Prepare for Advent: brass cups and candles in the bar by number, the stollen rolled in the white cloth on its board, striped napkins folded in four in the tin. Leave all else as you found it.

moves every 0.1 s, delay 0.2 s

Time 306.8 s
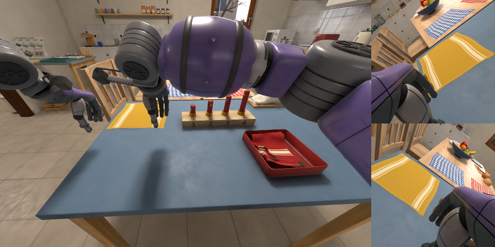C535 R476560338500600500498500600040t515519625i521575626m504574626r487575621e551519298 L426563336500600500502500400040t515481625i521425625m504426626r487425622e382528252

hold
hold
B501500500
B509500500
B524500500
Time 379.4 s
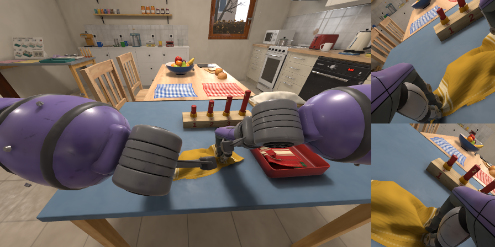C535 R528584320499600501478499598000t515534624i521548625m504550625r487547621e606526273 L487584304500600502522502402000t515462626i523452625m504452626r487453622e417530288

R502487501 L501487504
R503483501500502500500e501489497 L501483505500502500500e500495498
R504482502500502500500 L502481507500502500500e499486497
R504481502500503500500 L502482507500503500500e499485497
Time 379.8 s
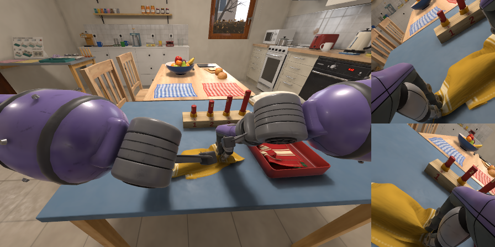C535 R529578318499600501479499598000t515534624i521548625m504550625r487547621e606521270 L487578303500600502521502402000t514459625i523451625m504455625r487453622e417526284

R504484501500503500500 L502483506500503500500
R503486501500503500500 L502485505500503500500
R503488501 L502487504
R502491501500501500500 L501491503500501500500
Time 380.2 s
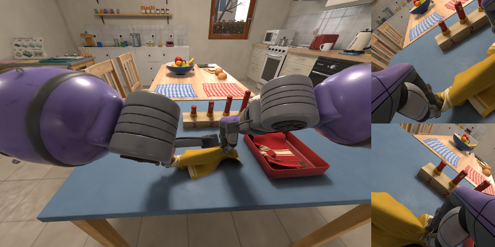C535 R530574321499600501483499599000t515534624i521548625m504550625r487547621e607521271 L488574309500600501517501401000t514459625i523451625m504455625r487453622e417524286

R502494501500501500500 L501494502500501500500
hold
R500499500
hold
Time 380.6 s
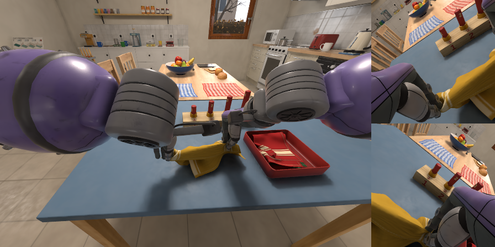C535 R531570321499600501485499599000t515534624i521548625m504550625r487547621e607520270 L488570309500600502515502401000t514459625i523451625m504455625r487453622e416523286

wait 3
Rt502518495i499492497m500496498r500501501
Rt501504498i500506501m499509500r499513502
Rt500484500i500526502m499521501r497531502
Rt500475500i501535500m500531500r499531500
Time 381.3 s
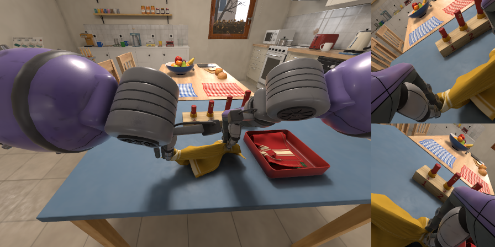C535 R531570321499600501485499599000t515535625i522549625m504551626r487548622e607520270 L488570309500600502515502401000t514459625i523451625m504455625r487453622e417523286

Rt499475501i499529499m500523500r501519499
Ri499515498m501514499r503509498
Rr502506499
Rt500499500m500503500
